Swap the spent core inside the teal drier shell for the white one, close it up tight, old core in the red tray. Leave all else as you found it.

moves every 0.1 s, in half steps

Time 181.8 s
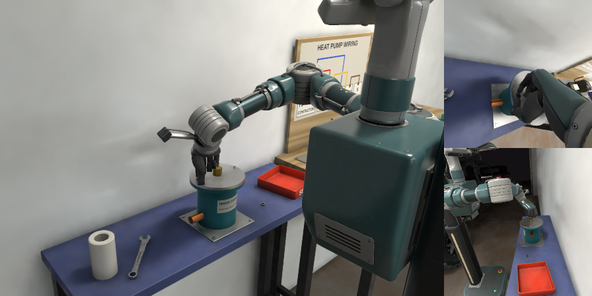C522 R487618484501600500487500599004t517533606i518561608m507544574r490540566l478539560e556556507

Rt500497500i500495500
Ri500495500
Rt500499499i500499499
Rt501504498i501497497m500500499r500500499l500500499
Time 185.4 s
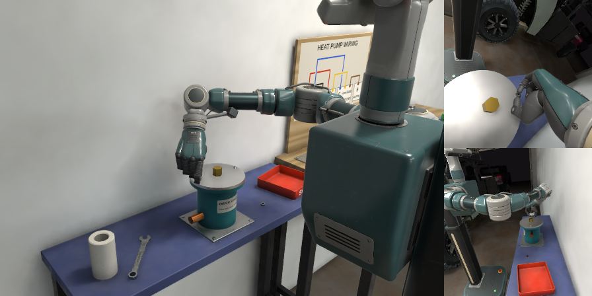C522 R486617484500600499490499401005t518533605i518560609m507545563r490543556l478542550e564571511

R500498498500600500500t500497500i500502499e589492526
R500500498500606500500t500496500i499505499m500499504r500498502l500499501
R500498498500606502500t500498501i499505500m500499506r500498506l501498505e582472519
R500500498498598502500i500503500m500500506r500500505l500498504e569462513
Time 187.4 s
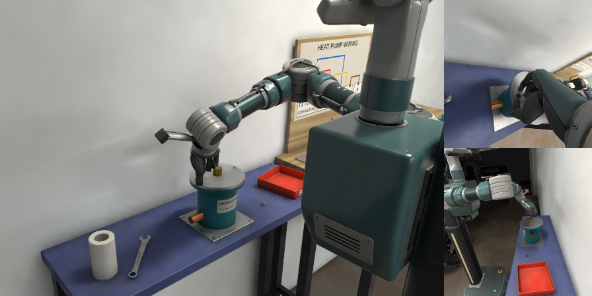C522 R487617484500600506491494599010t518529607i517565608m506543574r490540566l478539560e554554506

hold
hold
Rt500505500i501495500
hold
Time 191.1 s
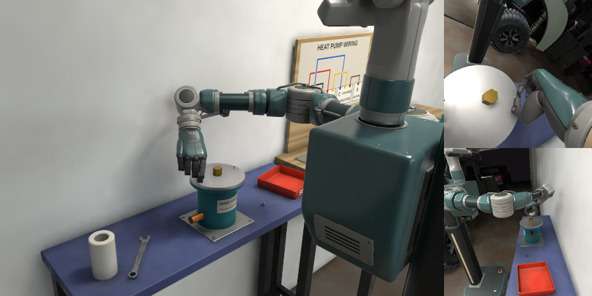C522 R486617483501600494520494402003t518534606i519558608m506545562r490543556l478542551e558571508

hold
R500496498
R500492498
hold
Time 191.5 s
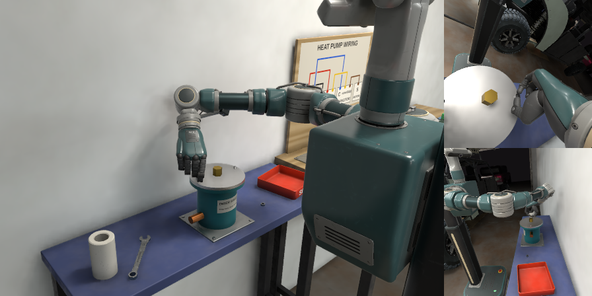C522 R486616483501600494520494402002t518534606i518558608m506545562r490543556l478542551e558571508

Ri501494497
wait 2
R500502498500504500500t500501499i500497498
R500504498500512500500t500500499i501500500
R500506498500536500500t500499500i500501500
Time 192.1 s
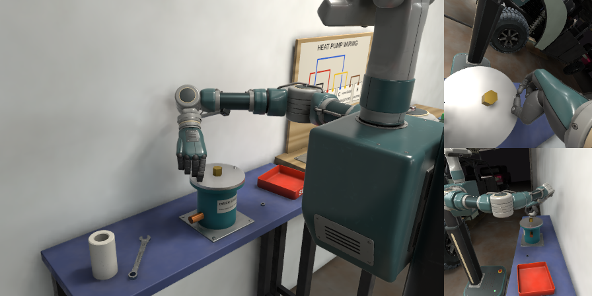C522 R486617483501600494516494402003t518534606i518558608m506545562r490543556l478542551e559571509

R500504500502562500500t500498500i500502500e559498524
R502502500502590500500t500497501i499503500
R502498500502608500500t500497500i499503500
R502498498500616500500t500497500i499505499m500499504r500498503l501498502e606480524
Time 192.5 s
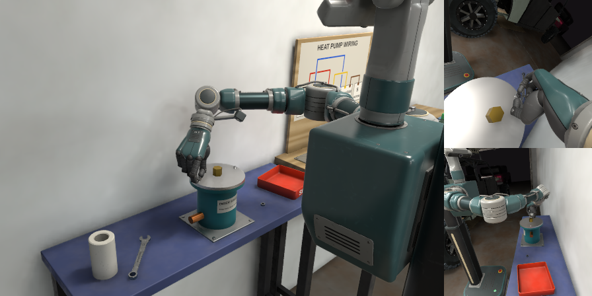C522 R486617484498600496462496408008t518531606i518562608m506545562r490543556l478542551e574570514

R498498498500612502500t500498500i500505499m500499506r500499503l501497503
R499496496500596502500m500500507r500498506l500498505
R499498494500576502500i500500501m500500506r500500504e529392496
R501496496500566502500i500499500m500500505r500500502l500500503
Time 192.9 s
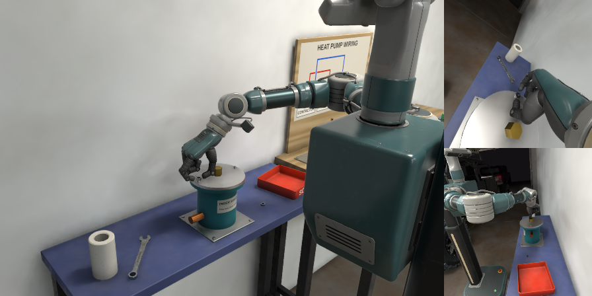C522 R486618483496600498413495451011t518529606i518566608m506544570r490541562l478539556e587560516

R502496500500564500500m500500504r500500502
R505500495498562500500i500499500r500500502l501500502e503456492
R503500494500562500500r500500502
R501500496500564500500r500500502l501500502
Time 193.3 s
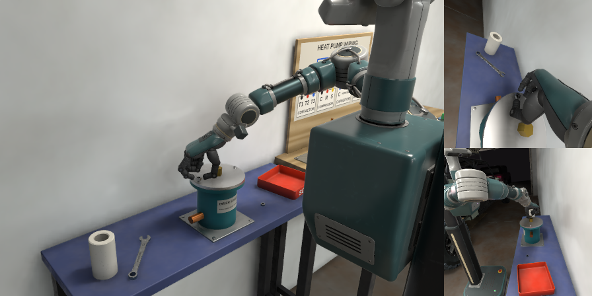C522 R486617484495600500400495492011t518529606i518565608m506544574r490541564l479539558e587546514

R499500496500568498500
R498500498500582498500r500499501l500500501
R499498496502596498500r500499501e433498489
R498498498502608500500
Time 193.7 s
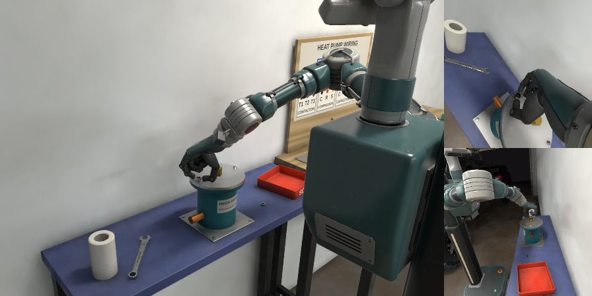C522 R487617484496600502411495545011t518529606i518565608m506544574r490541566l479539560e579546513

R499498496502616498500e391492470
R501500496502622498500
R501500496502620498500e390506458
R502502496502584498500
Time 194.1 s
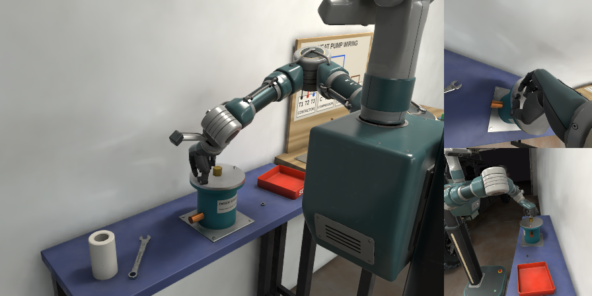C522 R486617484498600505471495596011t518529606i518565608m506544574r490540566l479539560e558547506

R502500496500540498500
hold
hold
hold
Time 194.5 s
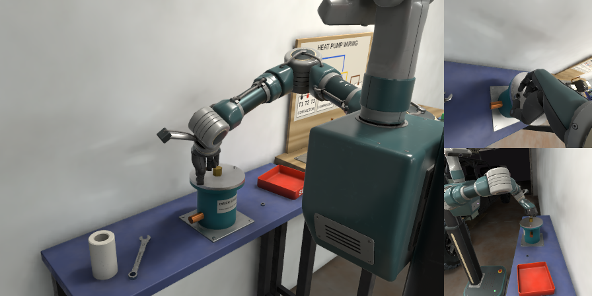C522 R487617484499600505488495599011t518529606i518565608m506544574r490540566l479539560e554547504

Rt500504501i500495500
hold
Rt500504500i501495500
Ri501495500
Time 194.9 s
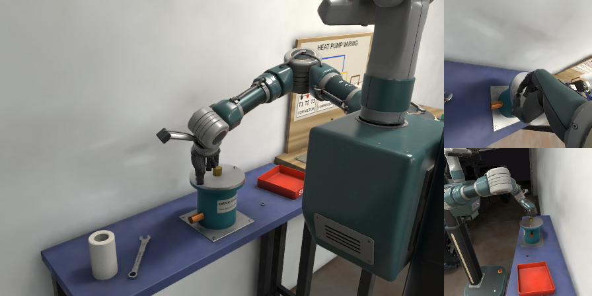C522 R487617484499600505488495599005t518533607i518560608m506544574r490540566l479539560e554547504

Rt500502500i501495500
Rt500502500i500500499
R501500496t500500499i500498498
Rt500502497i500496497m500500497r500500497l501500498
R500500498500482500500i501495498
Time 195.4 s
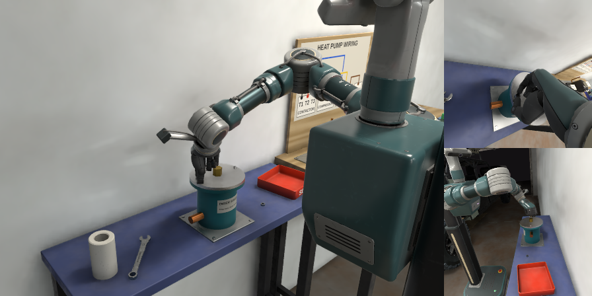C522 R487617484499600505487495599002t517534605i518558608m506544572r490540564l479539559e554547504

R500500498500440500500t501503499i501494498m500500497r500500497l501500497
R500500498500402500500m500500497r500500497l501500497e586490535
R500500498500388500500m500500497
R501500496500390500500m500500497r500500497l500500498e607502534
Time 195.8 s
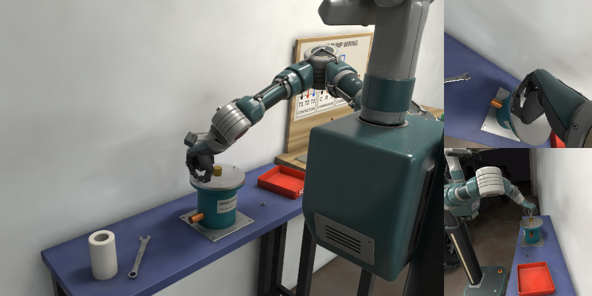C522 R486617484497600504431495572002t518534606i518558608m506544569r490540561l479539555e568546510

R501500496500392502500m500500497r500500497l500500498
R501500496500398502500e587500517
R501502496498412502500t500503498m500500497r500501498l500501498e558484505
R501500496498424502500
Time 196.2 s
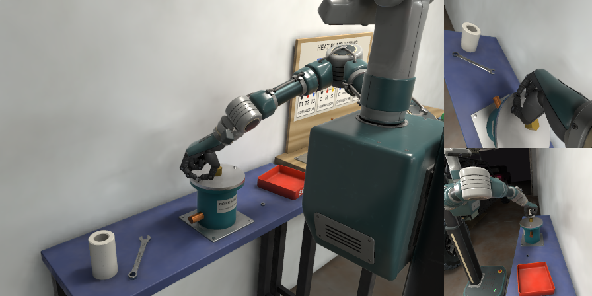C522 R486617484496600501401495515002t518534606i518558608m506544565r490541558l479540553e584545513

R500500498498432502500
R500500500500438502500m500501498r500501499l500501499
R498502500500442502500e511538509
R498502500500442500500e512578518
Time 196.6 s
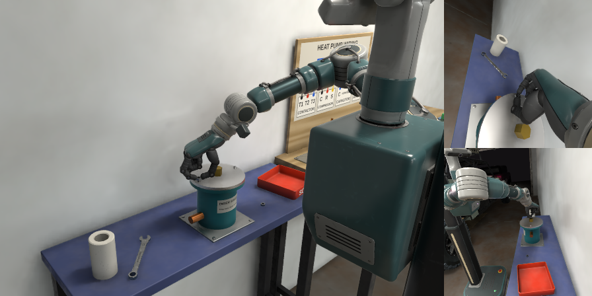C522 R486617483495600499404495472002t518534606i518558608m506545563r490542557l478541552e587545514

R498502500500434500500t499502499r499501499l500501499e502604516
R500504498500424500500
R500504498498416500500
R500502498498406500500
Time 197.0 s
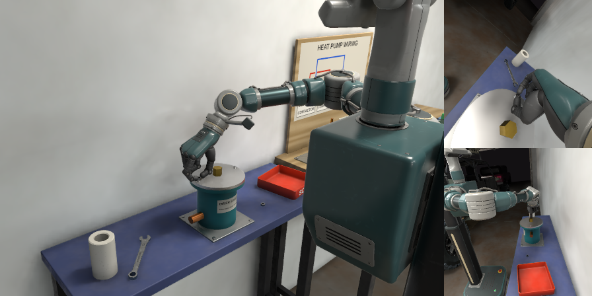C522 R486617483496600497432495427003t518534606i518558608m506545563r490542556l478542551e584562516

R501504496500398500500
R501504496500392500500e404530478
R501502496500392498500
R501502496500392498500e386500461
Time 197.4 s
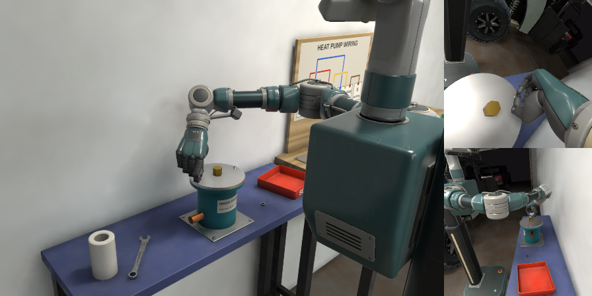C522 R486617483499600495498494400003t518534606i518558608m506545563r490542556l478542551e567568512

R501502496500402498500
R501500496500436498500
hold
hold
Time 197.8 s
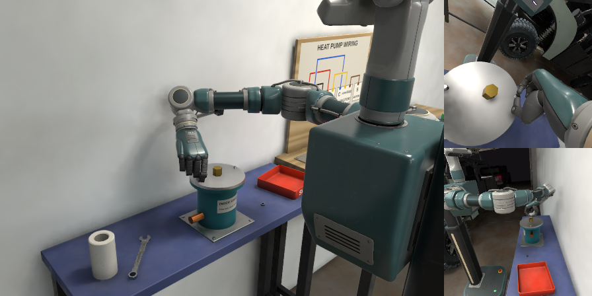C522 R486617483501600494534494406003t517534606i518558608m506545563r490542556l478542551e554568507

hold
hold
R500496498
R501492496
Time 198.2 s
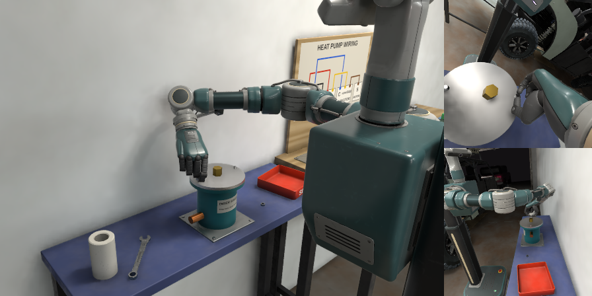C522 R486617483501600495534494406003t517534606i518558608m506545563r490542556l478542551e554568507

hold
hold
hold
hold
hold
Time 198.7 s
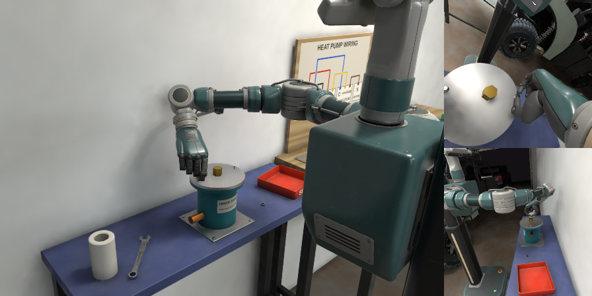C522 R486616483501600495534494406003t517534606i518558608m506545563r490542556l478542551e554568507

R500498498
hold
hold
R501496496
R501490496
